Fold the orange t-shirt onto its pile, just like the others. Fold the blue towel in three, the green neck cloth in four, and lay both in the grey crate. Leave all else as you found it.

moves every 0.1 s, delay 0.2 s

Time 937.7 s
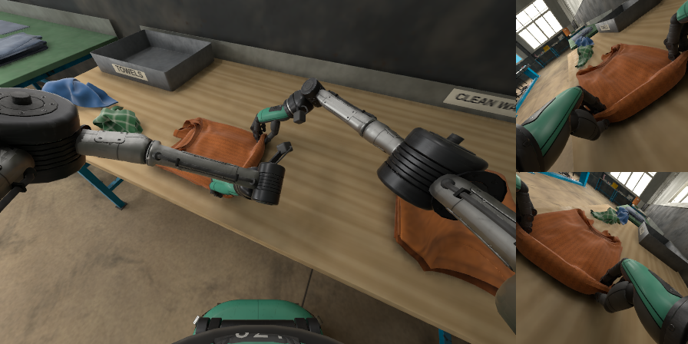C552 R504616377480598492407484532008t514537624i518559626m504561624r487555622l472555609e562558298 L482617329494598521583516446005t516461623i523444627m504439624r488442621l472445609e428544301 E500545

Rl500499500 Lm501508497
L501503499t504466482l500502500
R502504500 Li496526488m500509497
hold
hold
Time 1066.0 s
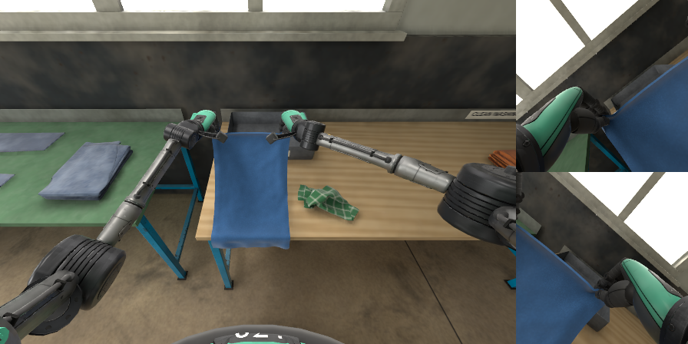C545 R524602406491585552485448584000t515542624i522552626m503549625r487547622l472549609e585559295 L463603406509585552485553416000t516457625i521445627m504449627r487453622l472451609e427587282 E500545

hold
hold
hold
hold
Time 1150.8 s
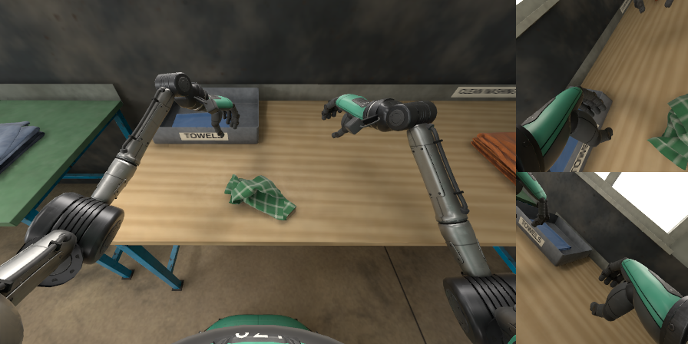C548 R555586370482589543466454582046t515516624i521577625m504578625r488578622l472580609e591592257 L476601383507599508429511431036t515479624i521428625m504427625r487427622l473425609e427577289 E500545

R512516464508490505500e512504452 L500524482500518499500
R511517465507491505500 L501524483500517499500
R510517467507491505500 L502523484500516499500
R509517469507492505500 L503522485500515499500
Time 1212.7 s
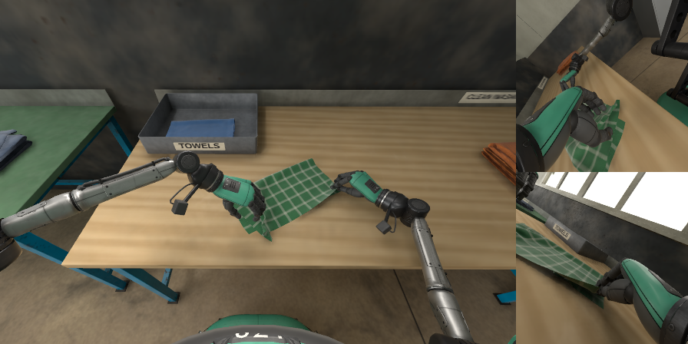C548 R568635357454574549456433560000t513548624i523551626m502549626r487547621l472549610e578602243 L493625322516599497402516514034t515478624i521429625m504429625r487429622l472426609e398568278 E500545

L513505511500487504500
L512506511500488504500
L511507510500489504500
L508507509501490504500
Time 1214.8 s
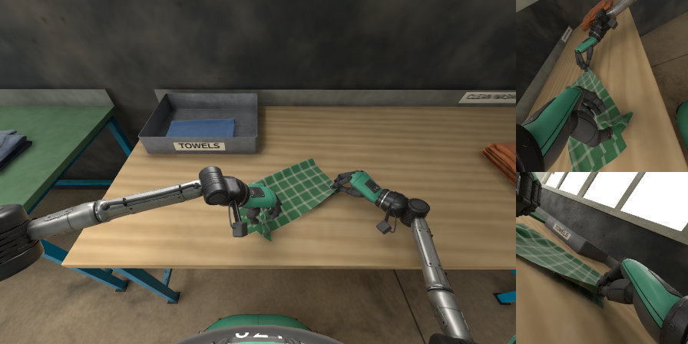C548 R568635357454574549456433560000t513548624i523551626m502549626r487547621l472549610e578602243 L505629321504600502409504459034t515478624i521429625m504429625r487429622l472426609e403572279 E500545

L504502485499492501500
L505505486499492502500
L504507489499493502500
L503508492499494501500
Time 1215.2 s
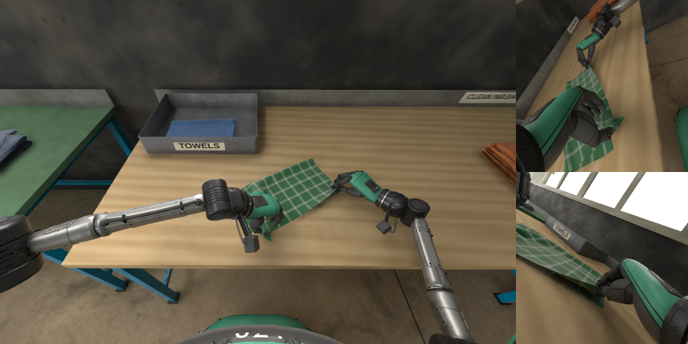C548 R568635357454574549456433560000t513548624i523551626m502549626r487547621l472549610e578602243 L507630315502600501415502447034t515478624i521429625m504429625r487429622l472426609e404576277 E500545

L502509495500495501500
L501510498500497501500
L501511499500498500500
L501510499500498500500
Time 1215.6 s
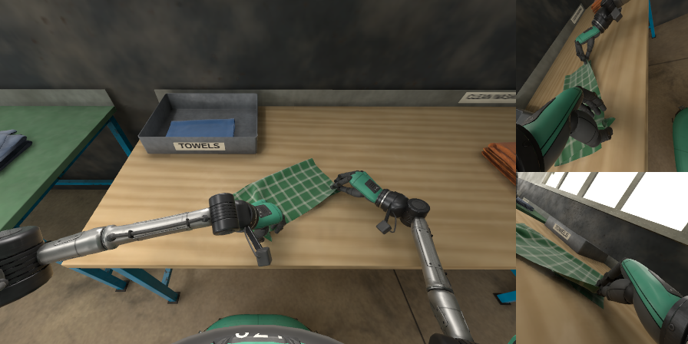C548 R568635357454574549456433560000t513548624i523551626m502549626r487547621l472549610e578602243 L508633312500600500419500441034t515478624i521429625m504429625r487429622l472426609e406578276 E500545

L500506500
hold
hold
hold
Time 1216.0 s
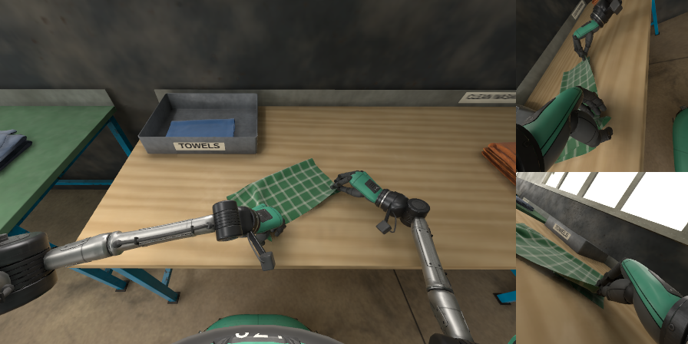C548 R568635357454574549456433560000t513548624i523551626m502549626r487547621l472549610e578602243 L508637311500600500421500439034t515478624i521429625m504429625r487429622l472426609e407580274 E500545

L500502500502500502500
L500504500504501503500
L500504499505501504500
L500503499506500504500
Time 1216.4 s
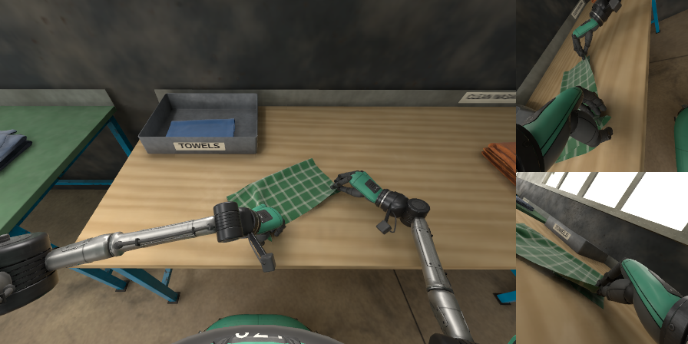C548 R568635357454574549456433560000t513548624i523551626m502549626r487547621l472549610e578602243 L508638312498600502421500439034t515478624i521429625m504429625r487429622l472426609e407581274 E500545

hold
L500501500
hold
R500500500 L500500500
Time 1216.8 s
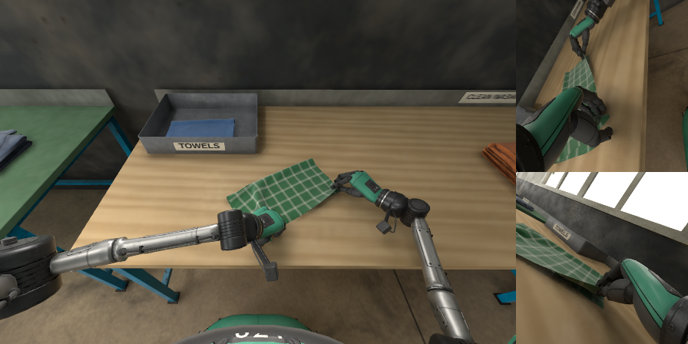C548 R568635357454574549456433560000t513548624i523551626m502549626r487547621l472549610e578602243 L508639312494599508421500439034t515478624i521429625m504429625r487429622l472426609e408582274 E500545

Lt500498500i500502500m500503500r500503500l500503500
Lt500496500i500504500m500505500r500505500l500506500
Lt500496500m500505500r500505500
Lt500496500i500504500m500505500r500506500l500505500
Lt500497500i500504500m500505500r500506500l500505500
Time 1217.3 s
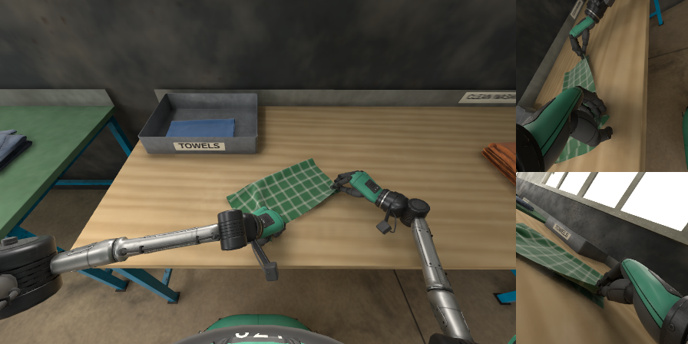C548 R568635357454574549456433560000t513548624i523551626m502549626r487547621l472549610e578602243 L508639312494599508421500439030t515476624i521431625m504432625r487431622l472429609e408582274 E500545

Lt500497500i500504500m500505500r500506500l500505500
Lt500497500i500504500m500505500r500506500l500505500
Lt500496500i500504500m500505500r500506500l500505500
Lt499496500i500504500m500505500r500506500l500505500
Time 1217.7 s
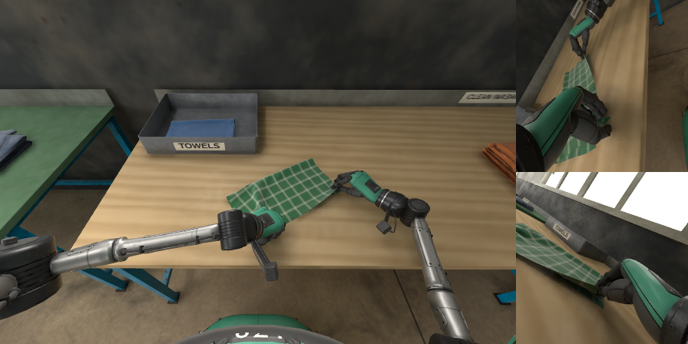C548 R568635357454574549456433560000t513548624i523551626m502549626r487547621l472549610e578602243 L508639312494599508421500439020t515472624i521436625m504438625r487439622l472436609e408582274 E500545

Lt499496500i500504500m500505500r501506500l500505500
Lt500496500i500504500m500505500r501506500l500505500
Lt500496500i500504500m500505500r500506500l501505500
Lt500496500i500504500m500505500r500505499l501505500
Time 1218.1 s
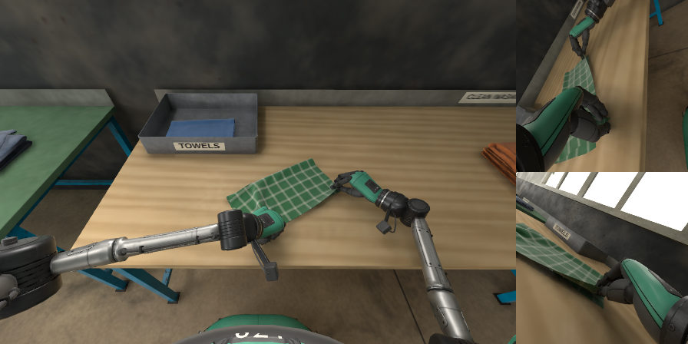C548 R568635357454574549456433560000t513548624i523551626m502549626r487547621l472549610e578602243 L508639312494599508421500439008t515467624i521441625m504445625r488447622l472443609e408582274 E500545

Lt500496500i500505500m500505500l500505500
Lt500495500i500505500m500505499l500504500
Lt500495500i500505500m500503499
Lt500495500i500505499
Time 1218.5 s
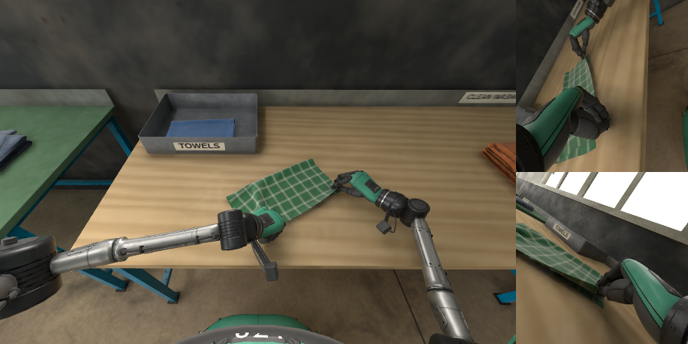C548 R568635357454574549456433560000t513548624i523551626m502549626r487547621l472549610e578602243 L508639312494599508421500439000t515463624i521446625m504450626r488453621l472449609e408582274 E500545

Lt500494500i500505499
Lt499493500
Lt500494499i499502500
Lt502482493i498511496m500505498
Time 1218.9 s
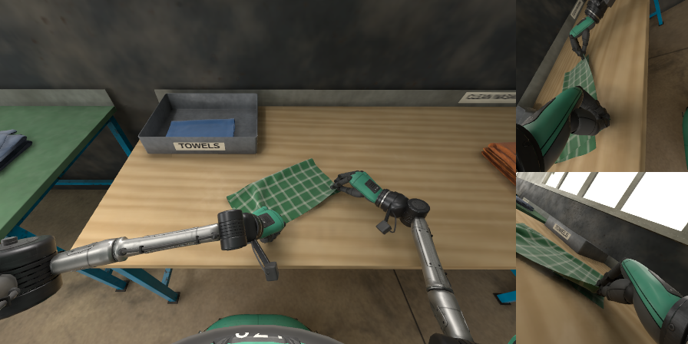C548 R568635357454574549456433560000t513548624i523551626m502549626r487547621l472549610e578602243 L508639312494599508421500439000t515460625i522450626m504452625r488453621l472451609e408582274 E500545

Lt504467485i497518491m501509495
Lt505459478i497525488m501512494
hold
Li495524488
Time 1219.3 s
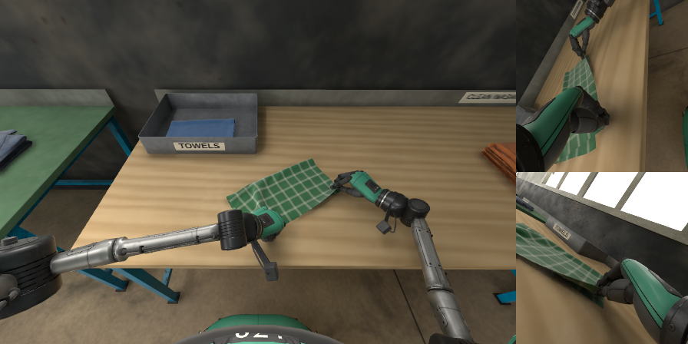C548 R568635357454574549456433560000t513548624i523551626m502549626r487547621l472549610e578602243 L508639312494599508421500439000t514456625i522450626m504453625r488453621l472451609e408582274 E500545

Lm500511493
hold
hold
hold
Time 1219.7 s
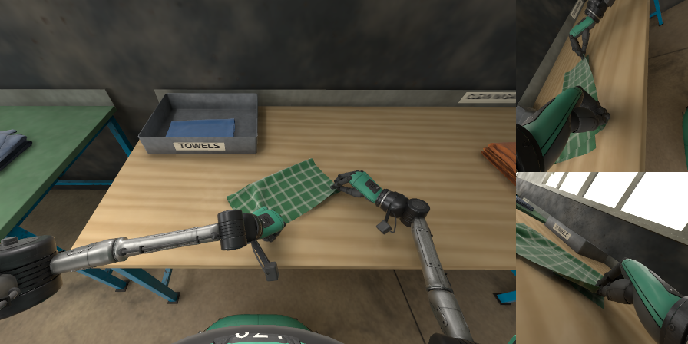C548 R568635357454574549456433560000t513548624i523551626m502549626r487547621l472549610e578602243 L508639312494599508421500439000t514453624i522450626m504453625r488453621l472451609e408582274 E500545

Lm502510494
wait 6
L499496500500500499500
L498492501500500498500
L497489502501500497500e493493501
L497488503501500496500
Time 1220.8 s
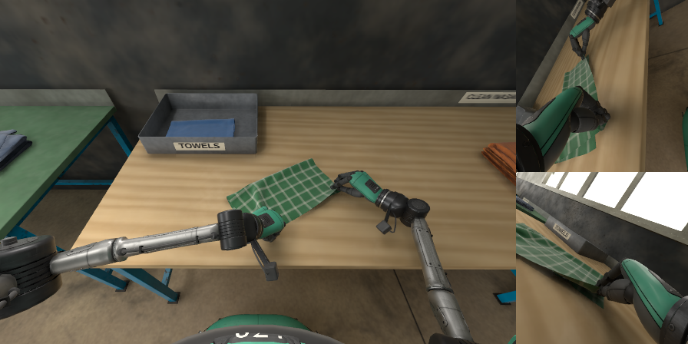C548 R568635357454574549456433560000t513548624i523551626m502549626r487547621l472549610e578602243 L508638312495600508421501439000t514452624i522450625m504453625r488453621l472451609e408582274 E500545

L496487503500500495500
L495487504501500495500
L494486505502499495500
L494487505501499495500
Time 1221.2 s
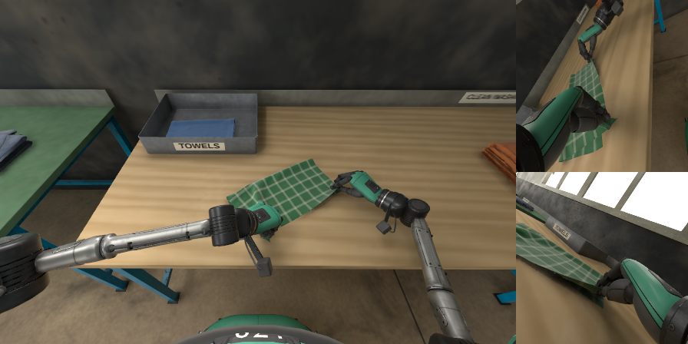C548 R568635357454574549456433560000t513548624i523551626m502549626r487547621l472549610e578602243 L506633313500600509421506439000t514452624i522450625m504453625r488453621l472451609e404579274 E500545

L493488506501499495500t501505501i499499500m500496500r500496500l500496500
L492488507501499495500t500506500
L492489506501499495500i499500500m499497501
L492490507502499496500t500500498i500503499m499499500
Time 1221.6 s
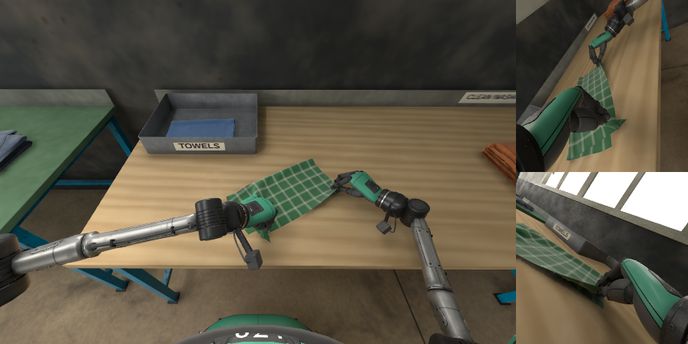C548 R568635357454574549456433560000t513548624i523551626m502549626r487547621l472549610e578602243 L504627316509599511423514438000t514454624i522447626m504452625r488451621l473449609e398576271 E500545

L493492506501500496500
L494494505500500497500t500497499i500503499
Lt500496499
L499499501
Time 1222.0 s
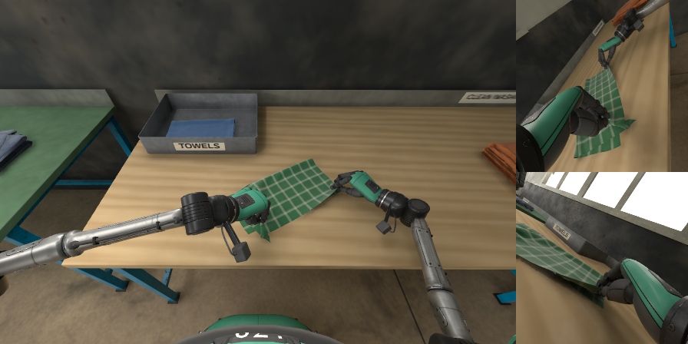C548 R568635357454574549456433560000t513548624i523551626m502549626r487547621l472549610e578602243 L501623318514598513424519438000t514457623i522449626m503450625r488449621l472447609e395573269 E500545

Lm501500500
Lm501501500
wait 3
L501500502500502500500t501500500i500501500m500498500r500498501l500498500
L501500505500504501500t500509501i501492501m500491501r499491501l499491501
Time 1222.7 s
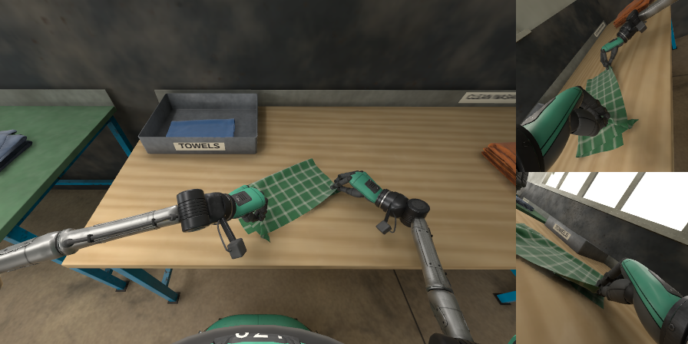C548 R568635357454574549456433560000t513548624i523551626m502549626r487547621l472549610e578602243 L500623319515598513425520437000t514456623i523448626m504450625r488449621l472447609e394573269 E500545

L501500507499506502500t500519501i500484501m499480503r500484501l500485501
L502500507499507502500t500519501i500483501m500487500r500487500l500484500
L502501508499507502500i499486499m500490499r501491499
L502501509498508503500i499494498r500494499l500495499
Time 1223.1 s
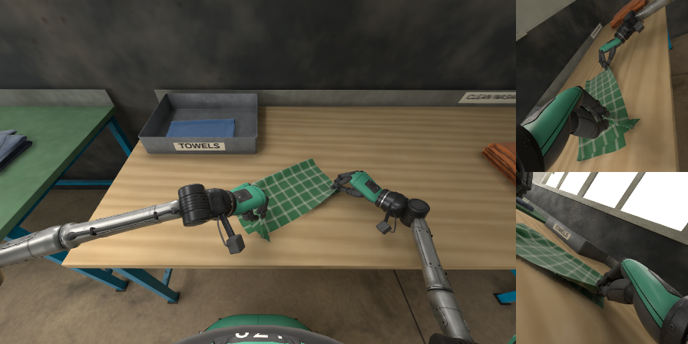C548 R568635357454574549456433560000t513548624i523551626m502549626r487547621l472549610e578602243 L500623321514598511421518442009t514465624i523442628m503440627r487440622l472438610e395571272 E500545

L502502509498509503500t501501500i498499498m501497499
L502502509499509503500
L502503509498509503500
L502503509498509503500
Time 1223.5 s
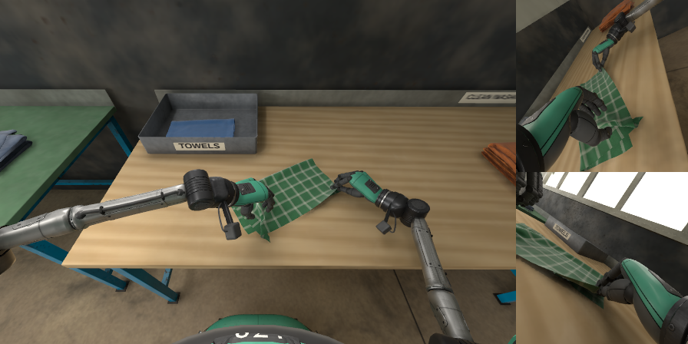C548 R568635357454574549456433560000t513548624i523551626m502549626r487547621l472549610e578602243 L501624324512599508414514451032t514477624i522430626m504430626r488430621l472428609e397568277 E500545

L501505509498509503500
L502506509499510503500
L502507509499510503500e511495512
L502509508499509503500e511497511
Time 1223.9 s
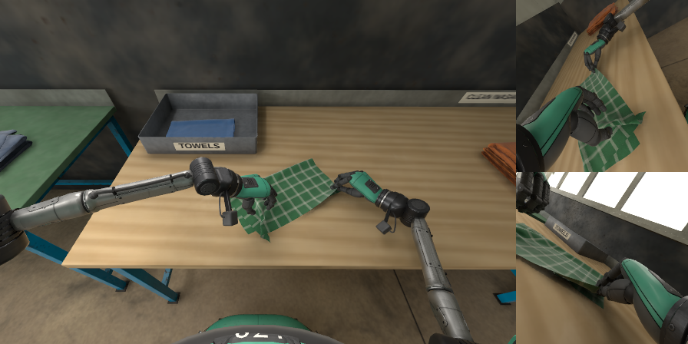C548 R568635357454574549456433560000t513548624i523551626m502549626r487547621l472549610e578602243 L502626328508600503407509464032t515477624i521430625m504430625r487429621l472428609e401565282 E500545

L501511507499508503500e511500508
L501513505499508503500
L501513504500506502500
L500514502500503501500
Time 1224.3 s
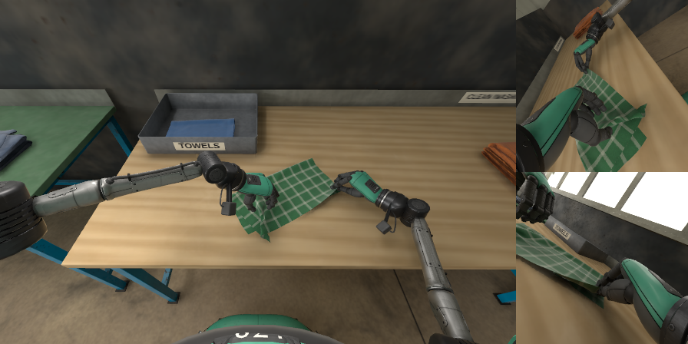C548 R568635357454574549456433560000t513548624i523551626m502549626r487547621l472549610e578602243 L502630332503600501403504477032t515477624i521430625m504430625r487429621l472428609e406564287 E500545

L500513500500501501500
L500512500
L500507500500500501500
L500502500
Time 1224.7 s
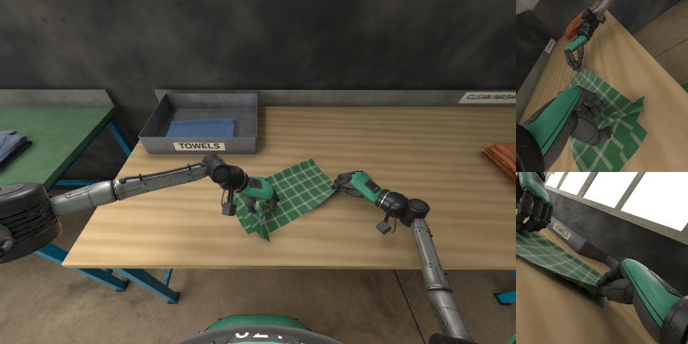C548 R568635357454574549456433560000t513548624i523551626m502549626r487547621l472549610e578602243 L503637333501600500401501483032t515477624i521430625m504430625r487429621l472428609e410567288 E500545

hold
hold
L500501500500501498500t500494500i500505500m500504500r500504500l500505500
L499503500500501496500
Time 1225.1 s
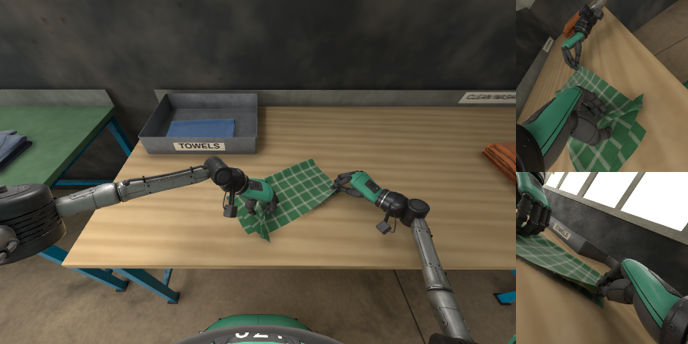C548 R568635357454574549456433560000t513548624i523551626m502549626r487547621l472549610e578602243 L503638333500600500401500483032t515477624i521430625m504430625r487429621l472428609e410567288 E500545

Lt500494500i500505500m500504500r500504500l501505500
Lt500495500i500505500m500504500r500504500l501505500
Lt500496500i500505500m500504500r500504500l500505500
Lt500496500i500505500m500505500r500504500l500505500
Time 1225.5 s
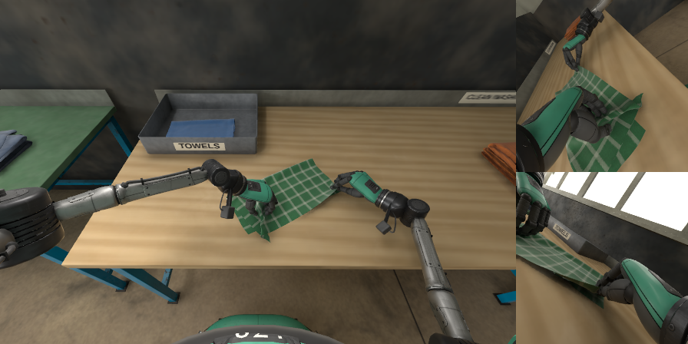C548 R568635357454574549456433560000t513548624i523551626m502549626r487547621l472549610e578602243 L503639333504600500401504484020t515470625i521435625m504434625r487434621l472433609e410568287 E500545

Lt500495500i500505500m500505500r500504500l500505500
Li500505500m500505500r500504500l500505500
Lt500495500i500506500m500505500r500504500l500505500
Lt500495500i500506500m500505500r500505500l500505500
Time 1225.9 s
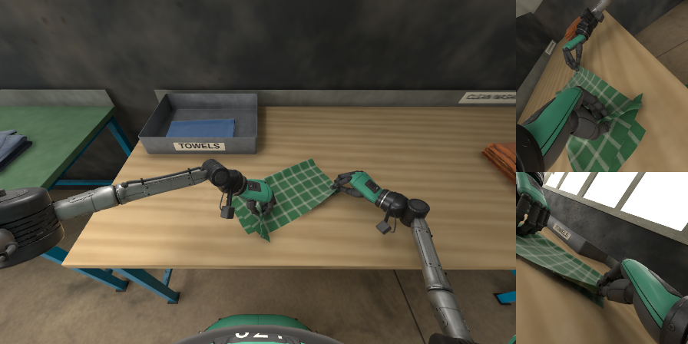C548 R568635357454574549456433560000t513548624i523551626m502549626r487547621l472549610e578602243 L502639333504600500401504484008t515465625i521442626m504440625r487439621l472440609e409568287 E500545

Lt500495500i500506500m500505500r500505500l500505500
Lt500494500i500507499m500505500r500505500l500505500
Lt500493499i500507498m500505500r500505500l500505500
Lt500494499m500506499r500505500
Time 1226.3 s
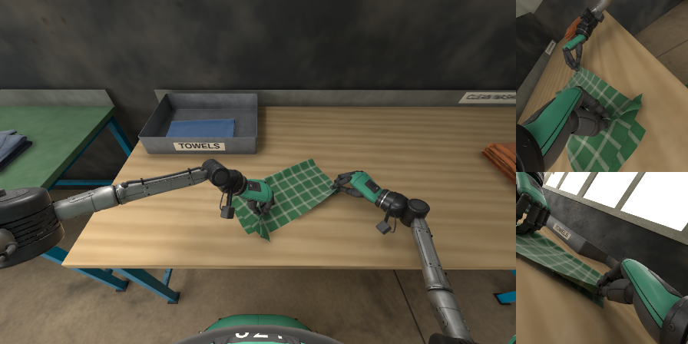C548 R568635357454574549456433560000t513548624i523551626m502549626r487547621l472549610e578602243 L503639333504600500401504484000t515461625i521447626m504446626r487445621l472447609e410568287 E500545

Lt500494498i500504499m500502499r500506500
Lt502479493i499511496m500505497
Lt504465484i498518492m500508495
Lt505457477i497523489m501511494
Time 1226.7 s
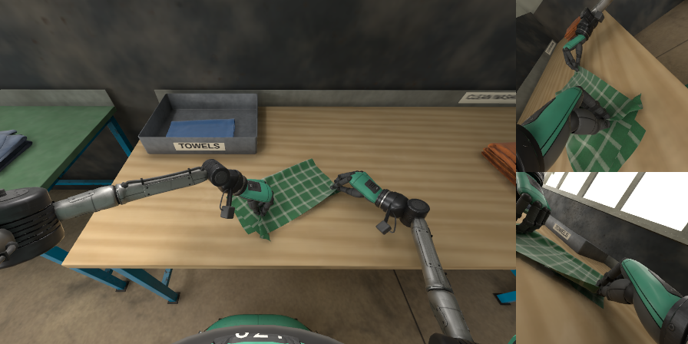C548 R568635357454574549456433560000t513548624i523551626m502549626r487547621l472549610e578602243 L503639333504600500401504484000t515462626i522449626m504448626r487451622l472451609e410568287 E500545

hold
hold
L500497500
L500494501501500499500
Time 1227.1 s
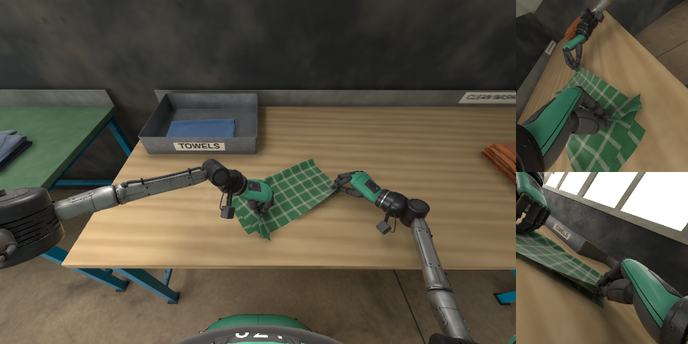C548 R568635357454574549456433560000t513548624i523551626m502549626r487547621l472549610e578602243 L503638333504600500401504484000t514460625i521449626m506448626r487453622l472451609e410568287 E500545

L499491502
L499490501500500499500
L499489501500499499500
L498490502500499498500
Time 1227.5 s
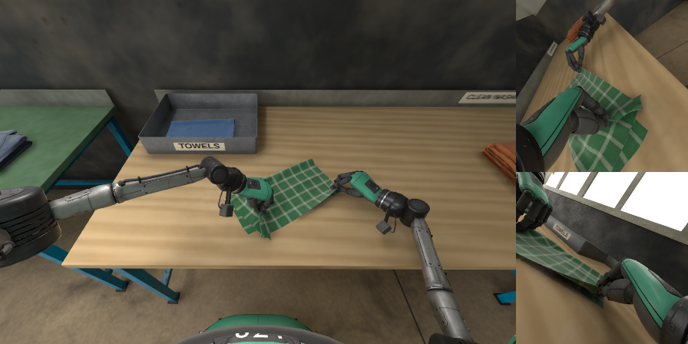C548 R568635357454574549456433560000t513548624i523551626m502549626r487547621l472549610e578602243 L502635333505600501401505484000t514460625i521450626m506448626r487453622l472451609e408567287 E500545

L499491502
L500492501500500499500
hold
hold
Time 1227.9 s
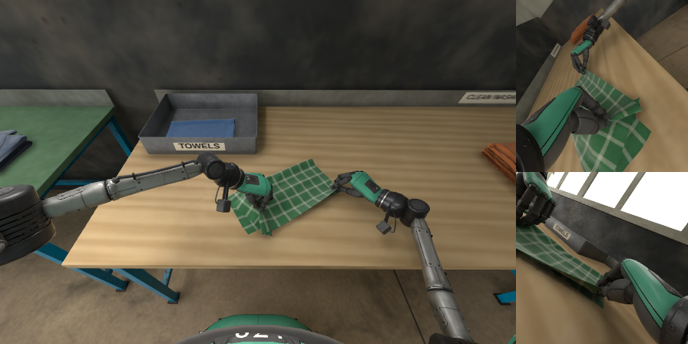C548 R568635357454574549456433560000t513548624i523551626m502549626r487547621l472549610e578602243 L502631334507600501402507483000t514460625i521450626m506448626r487453622l472451609e407566286 E500545

hold
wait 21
L499499500
L498499502500499500500
L497498504
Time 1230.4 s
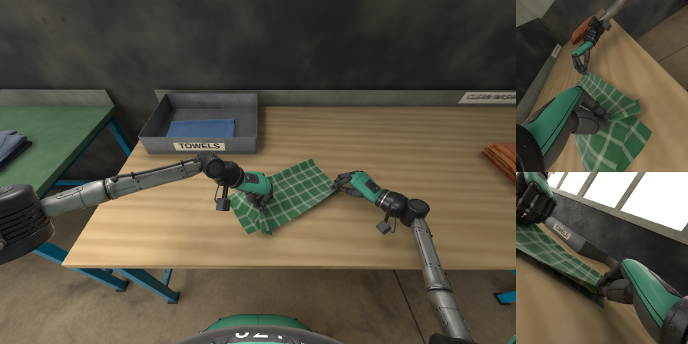C548 R568635357454574549456433560000t513548624i523551626m502549626r487547621l472549610e578602243 L502631334507600501402507483000t514460625i521450626m506448626r487453622l472451609e407566286 E500545

L496498505500498500500
L496498506500497500500
L496499507500497500500
L496499507500497500500
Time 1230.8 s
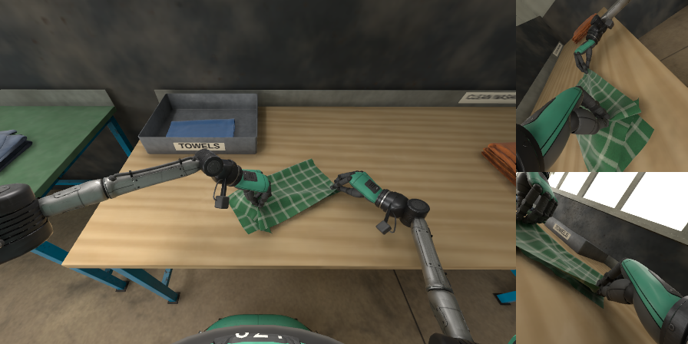C548 R568635357454574549456433560000t513548624i523551626m502549626r487547621l472549610e578602243 L501631336507600501402507481000t514460625i521450626m506448626r487453622l472451609e406566286 E500545

L496500507500496500500
L495502508500495501500
L496504508500495501500
L497505507500496501500e501498502
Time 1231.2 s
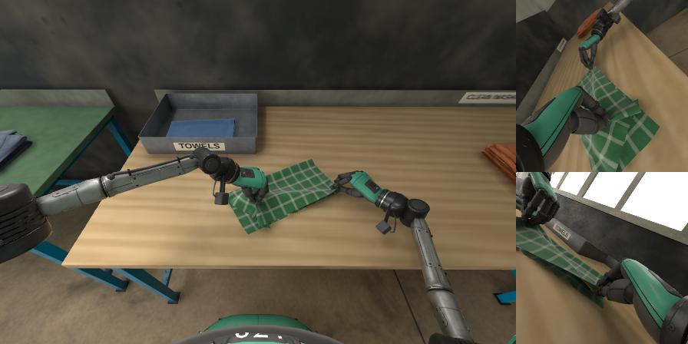C548 R568635357454574549456433560000t513548624i523551626m502549626r487547621l472549610e578602243 L499631339507600502403507475000t514460625i521450626m506448626r487453622l472451609e406565286 E500545

L498507504500497501500e501498502
L499507501500497501500
L500506500500497501500
L500507499500498501500
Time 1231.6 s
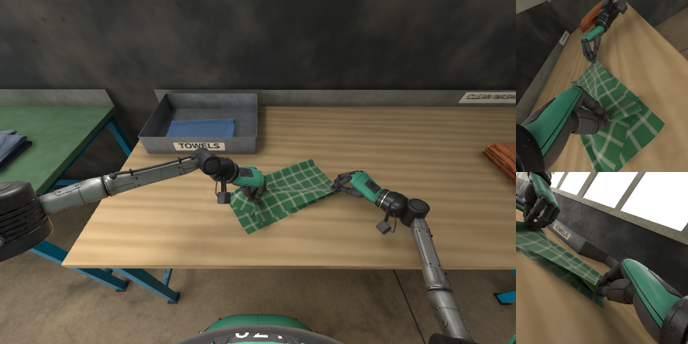C548 R568635357454574549456433560000t513548624i523551626m502549626r487547621l472549610e578602243 L498633342505600502405505470000t514460625i521450626m506448626r487453622l472451609e407565287 E500545

L500507499500498501500
L500506499
L500503499
L500501499
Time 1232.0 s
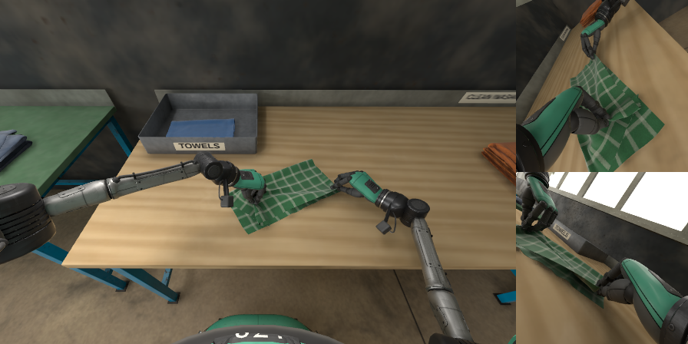C548 R568635357454574549456433560000t513548624i523551626m502549626r487547621l472549610e578602243 L498636341503600502406504467000t513460625i521450626m506448626r487453622l472451609e407566287 E500545

hold
hold
L498503499499499500500
Rt506529484i496481491m503492495r500503501l500502500 L497506499t505468484i498516493m499506496r499495501l499496501
R500499500t503506496i498497498m502504499r499511501l499508500 L497505499t503494496i500496500m498490500r499482502l497485502
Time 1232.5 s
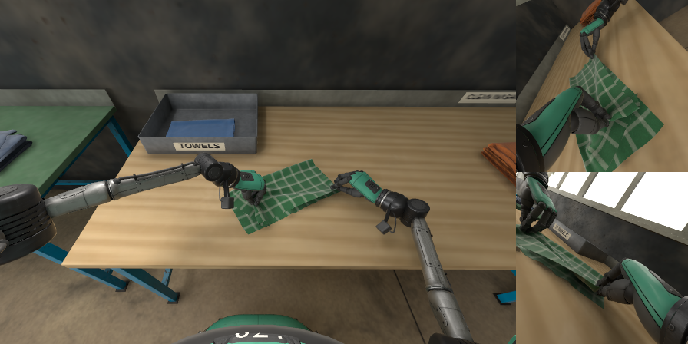C548 R568635357454574549456433560000t513548624i523551626m502549626r487547621l472549610e578602243 L497637341503600502406504467000t513460625i521449626m506448626r487453622l472451609e408566287 E500545

R500498500t502486501i499510500m501512500r500515501l499514500 L497502499t501520500i500475501m498480500r499473502l499472501
Rt502480501i499514500m501516500r500515499l500516500 L497500499t502528500i498471500m499478500r500477500l502473499
R501498499t502476501i498516499m501515500r501510499l501510500 L497499499t501529500i498477499m500485499r502489498
R502496498t501487500i499508499m501507500l501506500 L497499499t500513499m500490499r501492498l502493498
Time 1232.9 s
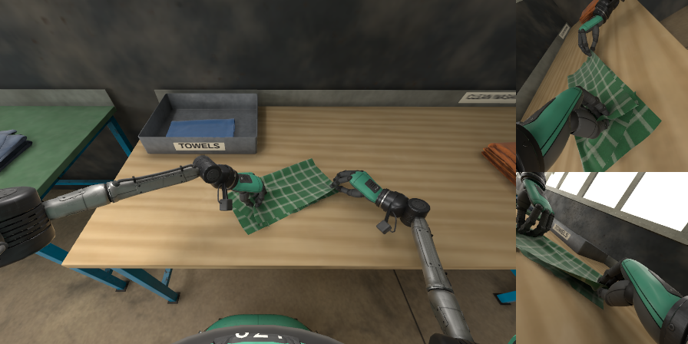C548 R568635357454574549456433560007t515538624i522560626m503560626r487562622l471563610e578602243 L496639341503600501406503466030t515474625i522429627m504429626r486427624l471424611e407567286 E500545

R503496496t500496500i500502500m500501500r500502500 L497499499
R504497496m500499500 L497500499
R505497496t500502500i500499500 L497500499
R505497496 L497500499i501501500
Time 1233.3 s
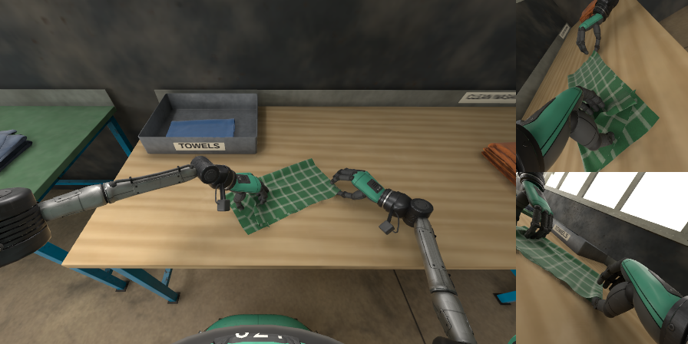C548 R569634355454574549456433560026t515526624i521567625m504567625r488567621l472569610e578602242 L495638340503600501406504466053t515487624i520419626m504420625r487420622l473418609e406567285 E500545

R504498495 L497499499
R504498495 L497499498
R504498496 L497500498
R504498496 L497500499
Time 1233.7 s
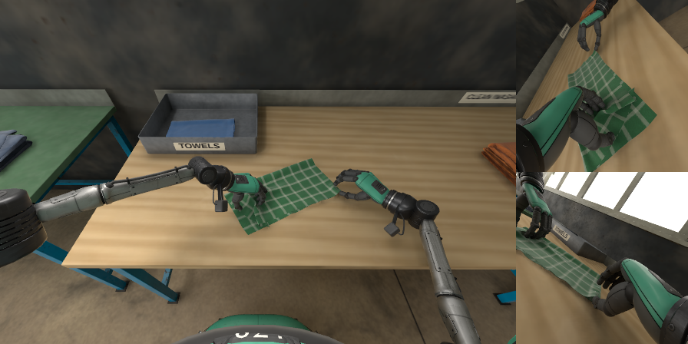C548 R571633354454574549456433560024t515527624i521567625m504567625r487567621l472569610e579602240 L494638340503600501406504466052t515487624i521420626m504419625r487419622l473417609e405566285 E500545

R504499496 L497500499
R504499495 L497500499
R505498495 L497500499
R505498496 L498499499
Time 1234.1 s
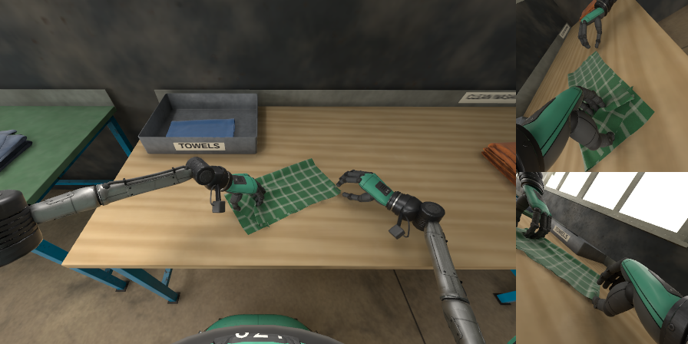C548 R573632352454574549456433560024t515528624i521567625m504567625r487567621l472569610e580602238 L492639339503600501406503466052t515487624i521420626m504419625r487419622l473417609e404566284 E500545

R504498496
R504498496 L499500500
R504498496
hold
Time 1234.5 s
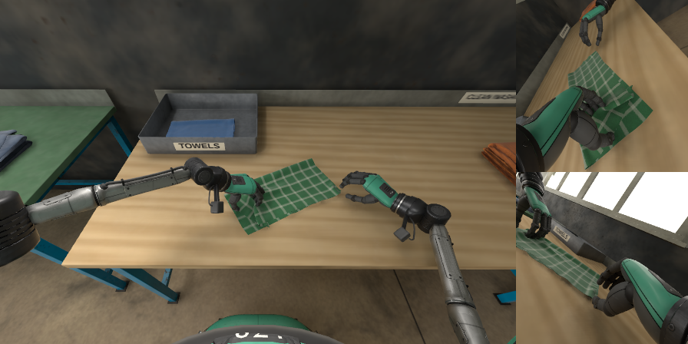C548 R575631350454574549456433560024t515528624i521567625m504567625r487567621l472569610e581602237 L492638339503600501406504466052t515487624i521420626m504419625r487419622l473417609e403566284 E500545

R501499499
hold
hold
R502493498 L499492499
R504485496 L498485499
